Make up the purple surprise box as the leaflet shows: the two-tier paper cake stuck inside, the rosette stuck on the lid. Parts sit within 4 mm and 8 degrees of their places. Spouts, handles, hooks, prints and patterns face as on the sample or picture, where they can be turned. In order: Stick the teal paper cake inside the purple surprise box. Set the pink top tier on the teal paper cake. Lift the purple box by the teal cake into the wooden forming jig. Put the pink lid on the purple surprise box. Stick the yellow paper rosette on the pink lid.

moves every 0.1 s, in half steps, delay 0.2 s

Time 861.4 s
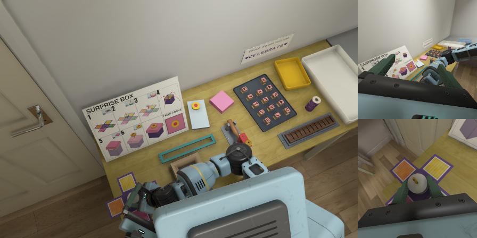C564 R457799306432572513519500598047e562760335 L487716294539511592585534460110e446774204

R499520502
R499522502
R499518502500498500500
R500514500
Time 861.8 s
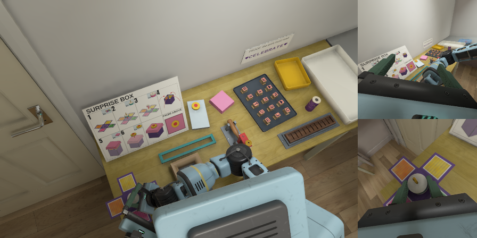C564 R457802307432572513519500598047e563761335 L487716294539511592585534460110e446774204

R500510500
R500506500
hold
hold
R500502500
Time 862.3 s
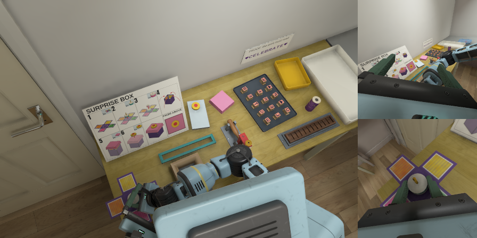C564 R457804307431571512518500598047e563762334 L487716294539511592585534460110e446774204

R502498499499500498513
hold
R501498502
hold
hold
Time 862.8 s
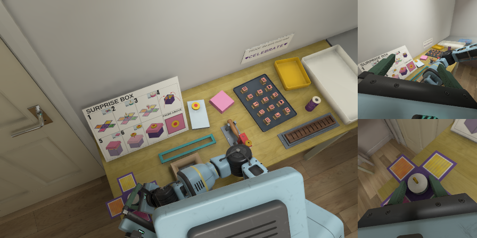C564 R457804307432572512518501598060e563761334 L487716294539511592585534460110e446774204

hold
R500480500
R502460501
R516442504
R532436510
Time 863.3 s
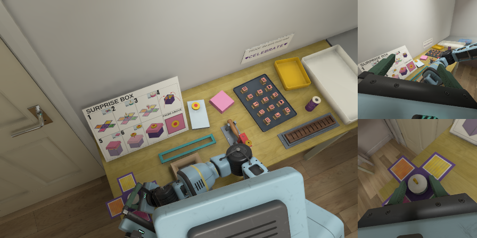C564 R457801307432572512518500598060e563760335 L487716294539511592585534460110e446774204

R557448520
R578468527499498498497
R591486531
R596496532499498498500
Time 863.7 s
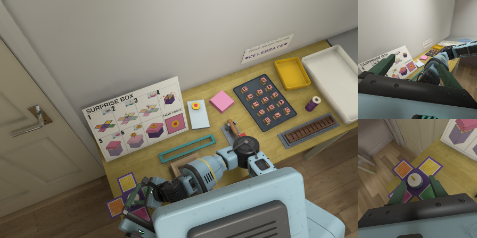C564 R466790310432572512518500598060e568755341 L487716294539511592585534460110e446774204

R598502532499496498500
R598500532499496498500
R598500532
R598500532498498499497
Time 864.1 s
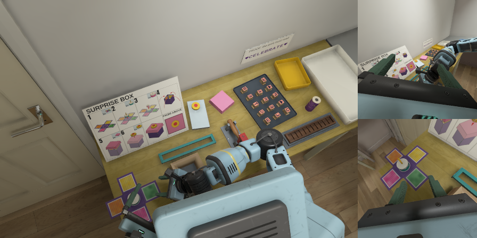C564 R487788317432573511515500599057e589750347 L487716294539511592585534460110e446774204

R598500532
R598500532499498498500
R598500532499496496500
R598500532
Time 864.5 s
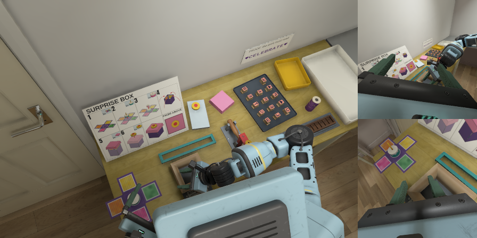C564 R509788323433573509514501599054e614743347 L487716294539511592585534460110e446774204

R598500532499498498500
R598502532499498498497
R593508531499498498500
R584518529499498498500
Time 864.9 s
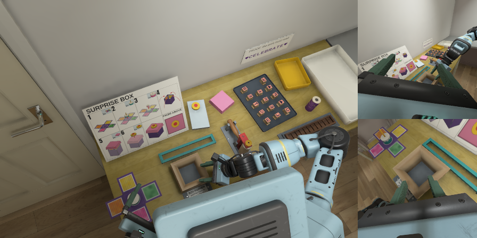C564 R531788330434575508512501599051e638730340 L487716294539511592585534460110e446774204

R557528520
R527530509
R509522502
R501508502
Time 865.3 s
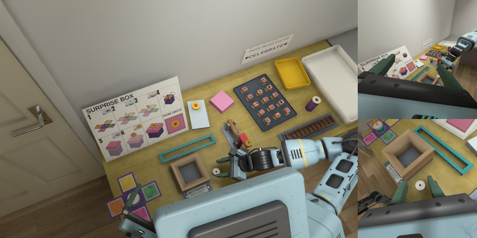C564 R546792335434575507511501599051e651719330 L487716294539511592585534460110e446774204

hold
hold
R496512499500498500497
R492526500
R492536500502500499497
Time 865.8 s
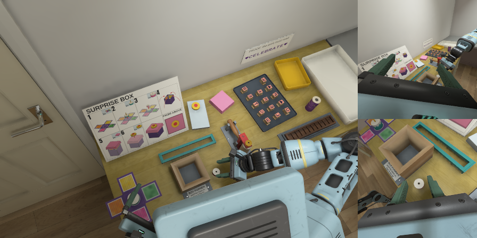C564 R546794335434575507511501599051e651719330 L487716294539511592585534460110e446774204

R492540500
R496536499500500500497
R499526498
R501514498500500500496
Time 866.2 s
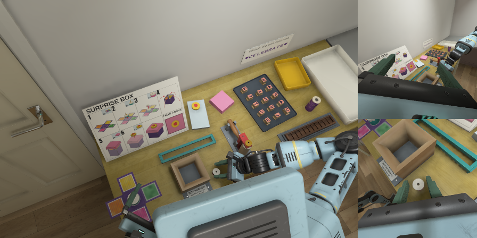C564 R544802335434575507510500599042e647724334 L487716294539511592585534460110e446774204

hold
hold
hold
R501500502500500500497
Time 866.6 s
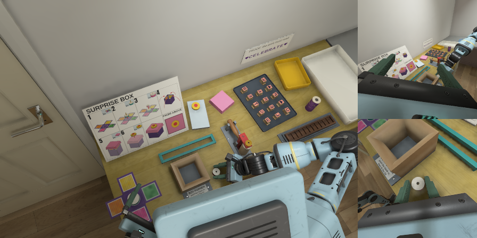C564 R544805335434575507510500599038e647725334 L487716294539511592585534460110e446774204

hold
R500500500500500500497
hold
R500500500500500500497
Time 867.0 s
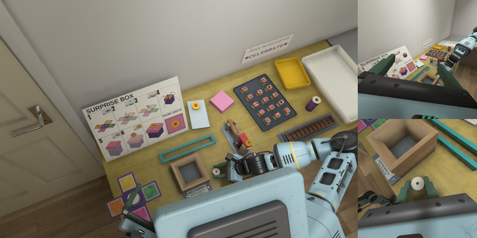C564 R544805335434575507510500599032e647725334 L487716294539511592585534460110e446774204

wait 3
R500500500500500500497
hold
hold
R498480501
R498458501
R493438498
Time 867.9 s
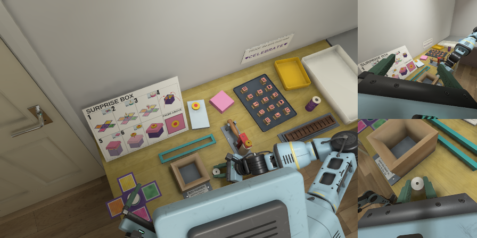C564 R544805335434575506510500599030e647725334 L487716294539511592585534460110e446774204

R482428494
R460432488
R437446482
R418468472
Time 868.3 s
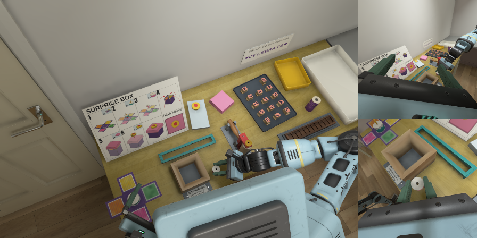C564 R542791334435575507510500599030e649721332 L487716294539511592585534460110e446774204

R407486469e408556552
R400496467e394556551
R400500467
R402500466
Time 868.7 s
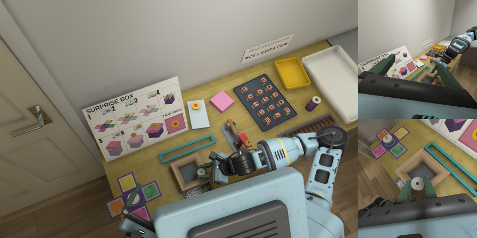C564 R523785328435575506510500599030e636730341 L487716294539511592585534460110e446774204

R402500466
R402500466
R402500466
R402498466
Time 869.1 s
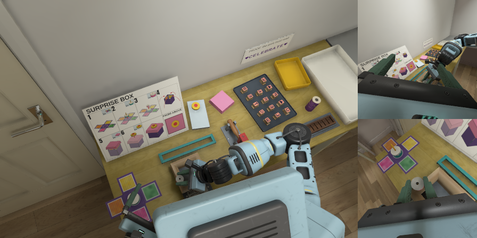C564 R502785321434575506510500599030e611741348 L487716294539511592585534460110e446774204

R402498466
R402500468
R402502466
R404502468502500499500
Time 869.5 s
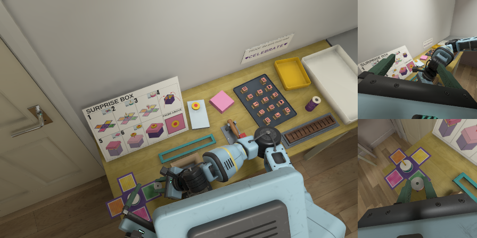C564 R480785314435575506510501599030e586747348 L487716294539511592585534460110e446774204

R413506469
R436512478
R461516488
R484510496
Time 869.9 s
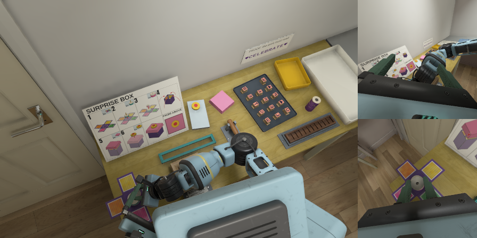C564 R460786307435576507510500599030e565749342 L487716294539511592585534460110e446774204

hold
hold
R502510499
R500518500
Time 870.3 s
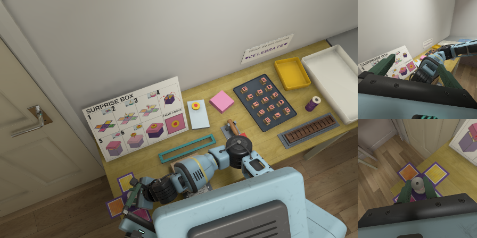C564 R457788306435576507510500599030e560751339 L487716294539511592585534460110e446774204

R500522500
R500524500
R502528499
R502528499
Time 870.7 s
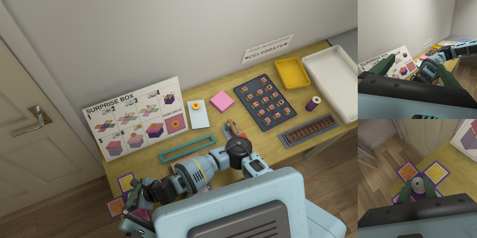C564 R457791306435575507510500599030e560752339 L487716294539511592585534460110e446774204

R500526500
R500524500
R500520500
R499514498
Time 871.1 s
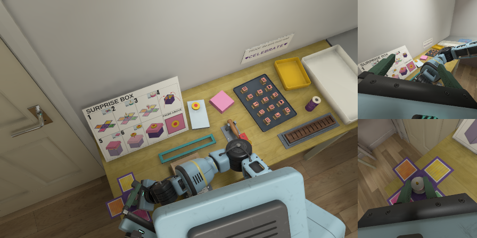C564 R457797306435575507510500599030e561755338 L487716294539511592585534460110e446774204

hold
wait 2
R500502500
R500498500500500500514
hold
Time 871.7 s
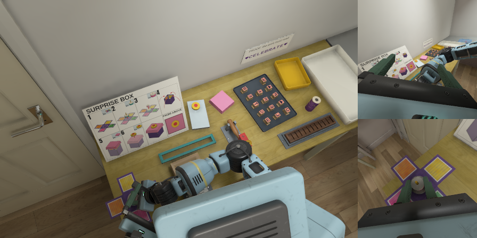C564 R457799306435575507510500599030e561756337 L487716294539511592585534460110e446774204

hold
hold
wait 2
R500494500499496498500
R499490498499490496500
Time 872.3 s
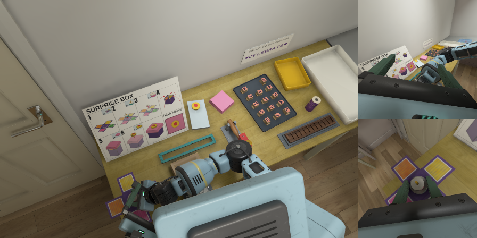C564 R457799306434575507510500599044e561756337 L487716294539511592585534460110e446774204

R498486501500486492500
R498484501499482490500
R498484499500484492500
R500488500501488496500
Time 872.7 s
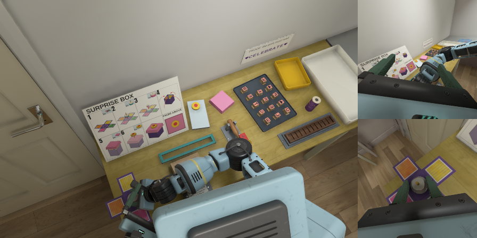C564 R457797306437577502504500600044e561753338 L487716294539511592585534460110e446774204

R500494500499494498500
hold
hold
R500500500500500500496
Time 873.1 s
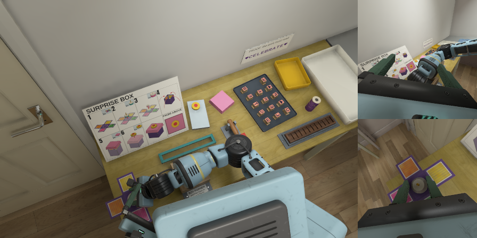C564 R456794306440580497495500600044e559749340 L487716294539511592585534460110e446774204

hold
hold
hold
R500500500500500500496
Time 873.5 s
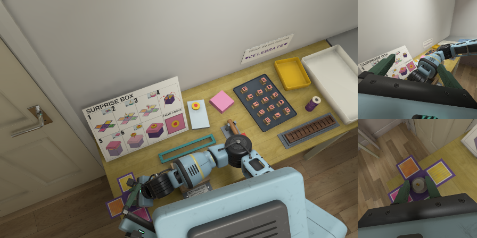C564 R456794306440580496495500600040e559749340 L487716294539511592585534460110e446774204

hold
R500500500500500500475
hold
hold
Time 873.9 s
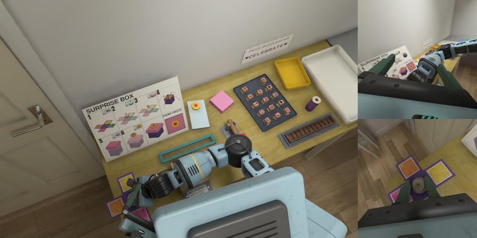C564 R456794306440580496495500600022e559749340 L487716294539511592585534460110e446774204

hold
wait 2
R500500500500500500497
hold
R500500500500500500497
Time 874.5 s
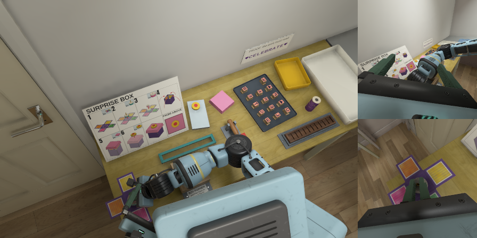C564 R456794306440580496495500600011e559749340 L487716294539511592585534460110e446774204

hold
hold
hold
hold
R500500500500500500508
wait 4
R500478500
R504456501
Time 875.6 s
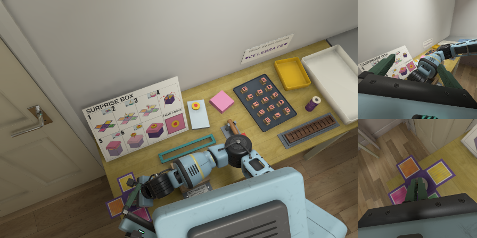C564 R456794306440580497495500600005e559749340 L487716294539511592585534460110e446774204

R519438509
R538434517
R562444529
R580464536499502498500
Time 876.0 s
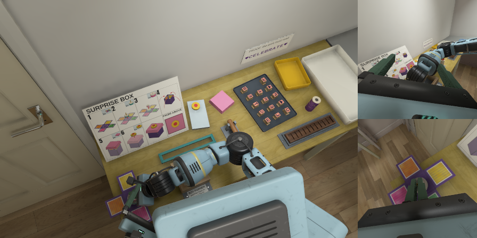C564 R458786307440580497495500600005e561745342 L487716294539511592585534460110e446774204

R590476542
R597484544
R599488546
R599488544
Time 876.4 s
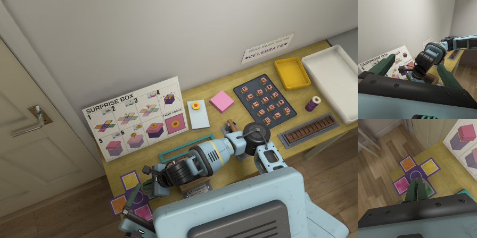C564 R474777314440580497496500600005e576740349 L487716294539511592585534460110e446774204

R597488544498502501500
R597490544
R597496544
R589504540
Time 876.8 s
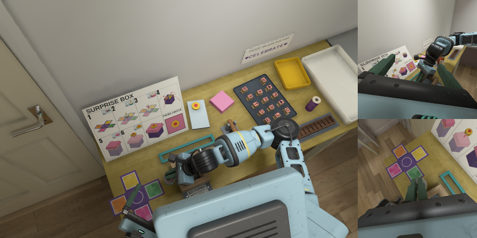C564 R496774324440580498496500600005e601735351 L487716294539511592585534460110e446774204

R559518528
R531528515
R510522506
hold
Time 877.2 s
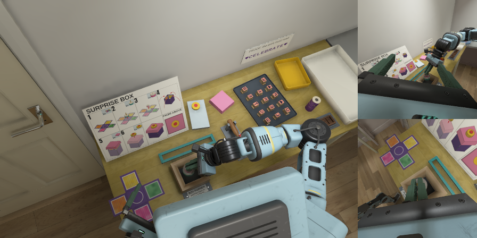C564 R514775332440580497496501600005e623731347 L488716294539511592585534460110e446774204

R500502500
hold
R498498499
R491486496
R479476491
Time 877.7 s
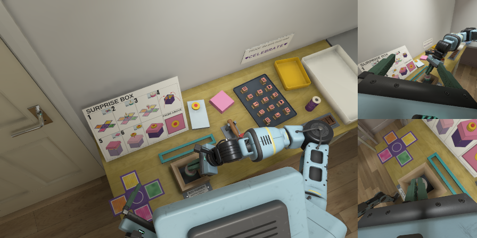C564 R516778332440580497496501600005e624731347 L487716294539511592585534460110e446774204

R456486481
R428502470
R414518463e399528517
R411526460
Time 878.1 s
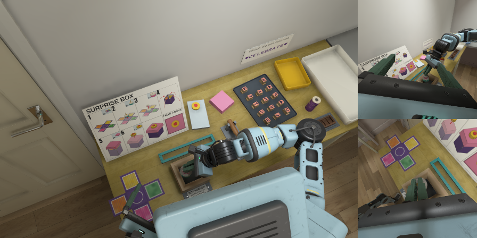C564 R508775329440580497496501600005e618732349 L488716294539511592585534460110e446774204

R412530459502498499500
R414532459
R412530459
R411530462
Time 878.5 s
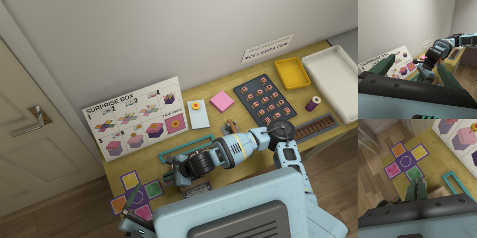C564 R489781321440580497496500600005e596739351 L487716294539511592585534460110e446774204

R413530461
R415528461501498502500
R429522467
R446518475
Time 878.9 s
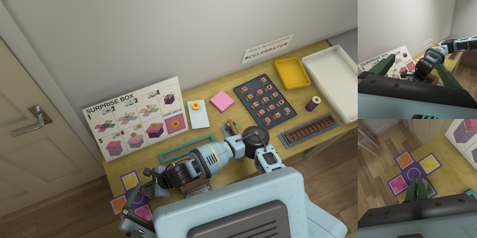C564 R470787312441580497496501600005e574745347 L487716294539511592585534460110e446774204

R472510487
hold
R501500502500500500500
hold
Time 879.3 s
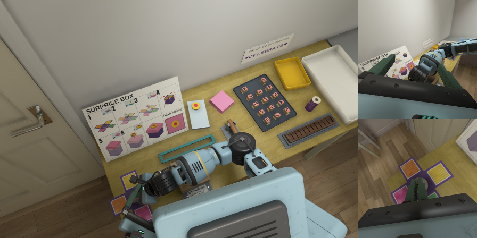C564 R460791308440580497495500600005e563748341 L487716294539511592585534460110e446774204

hold
R498510501
R499520502
R499520502
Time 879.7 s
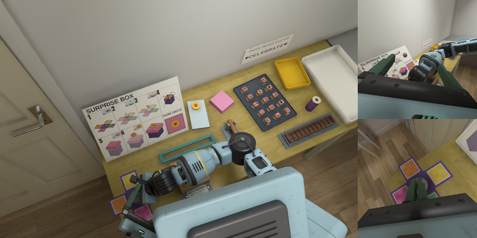C564 R460791308440580497495500600005e563748341 L487716294539511592585534460110e446774204

R500514500
R502512499
R500510500
R501512502
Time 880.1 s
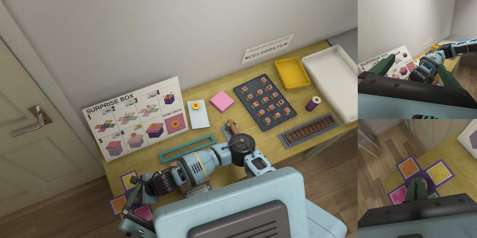C564 R459794308440580497495500600005e563750341 L487716294539511592585534460110e446774204

hold
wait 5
R500502500
R500490500
R500480500
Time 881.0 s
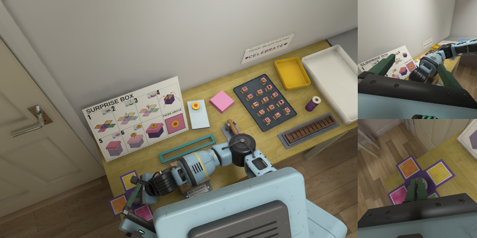C564 R459794308439580496495500600005e563750341 L487716294539511592585534460110e447774204

R500472500
R502474499
R500476500
R501486502
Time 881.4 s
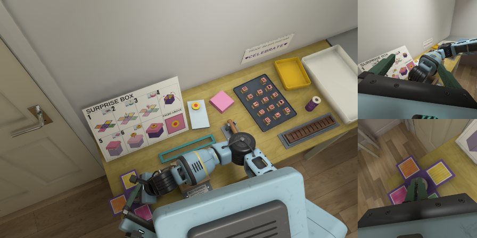C564 R460790308440580497495500600005e562748341 L487716294539511592585534460110e446774204

hold
hold
hold
R500484500
R504466501
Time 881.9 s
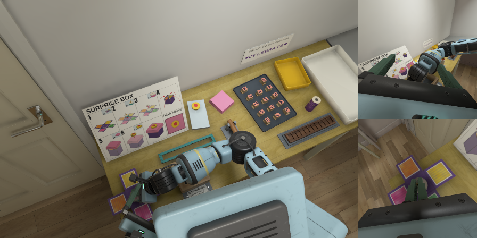C564 R460788308440580497495500600005e562746342 L487716294539511592585534460110e446774204

R519456509
R536460517
R552470523
R563482527
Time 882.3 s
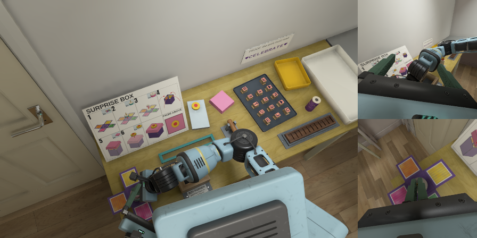C564 R461782309440580497495500600005e564743344 L487716294539511592585534460110e446774204

R568490531
R571494533
R573496532
R575498532
